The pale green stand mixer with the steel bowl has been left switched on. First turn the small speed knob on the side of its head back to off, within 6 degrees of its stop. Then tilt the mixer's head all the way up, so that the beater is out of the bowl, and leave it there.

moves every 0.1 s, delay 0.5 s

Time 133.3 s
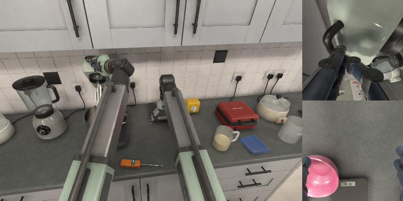C535 R518644411500600500401500485126t500425646i512574647m488574647e521589387 L429569425426520564503597474000t500485642i512482657m488482657e471566363

Lt500478480
Lt500479482
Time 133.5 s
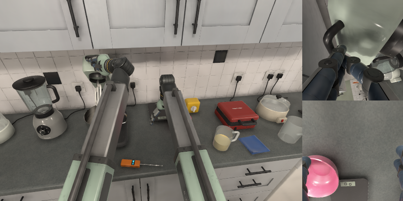C535 R518644411500600500401500485126t500425646i512574647m488574647e521589387 L429568426426520564503597474000t500485642i512482657m488482657e471566364

L502500497t500480482
L506502492
L514502483t500480481
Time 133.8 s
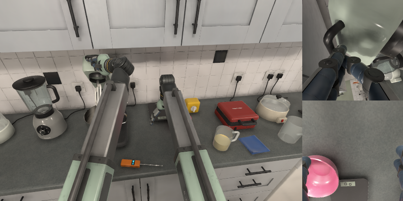C535 R518644411500600500401500485126t500425646i512574647m488574647e521589387 L429568426426520564503597475000t500485642i512483657m488482657e471566364

L525500473t500482483
L535497464t500481482
L543493457
L547490456
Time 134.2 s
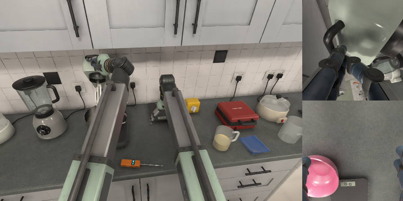C535 R518644411500600500401500485126t500425646i512574647m488574647e521589387 L429568426426519564503597475000t500485642i512482657m488482657e471566364

L546489457t500479481
L539490464t500480482
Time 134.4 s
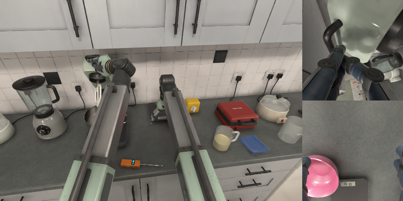C535 R518644411500600500401500485126t500425646i512574647m488574647e521589387 L431569423426519564503597475000t500484642i512481657m488482657e473566362

L530492472t500482484
L520494481
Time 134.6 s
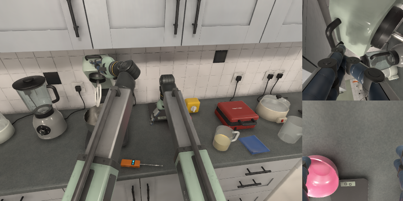C535 R518644411500600500401500485126t500425646i512574647m488574647e521589387 L437568418426519564503597475000t500485642i512481657m488482657e477567357

hold
Lt500481483
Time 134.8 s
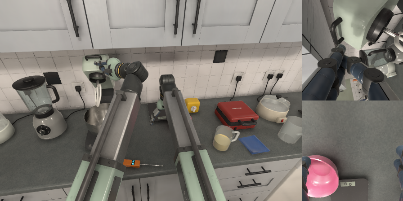C535 R518644411500600500401500485126t500425646i512574647m488574647e521589387 L445567411426519564503597475000t500485642i512481657m488482657e483566351

Li500502500
hold
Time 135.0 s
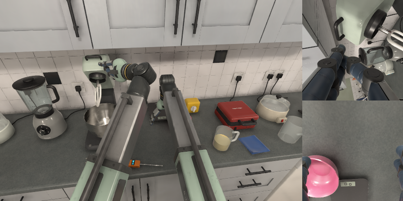C535 R518644411500600500401500485126t500425646i512574647m488574647e521589387 L451565405426519564503597475000t500484642i512480657m488482657e488565345

Lt500481482
Lt500482483
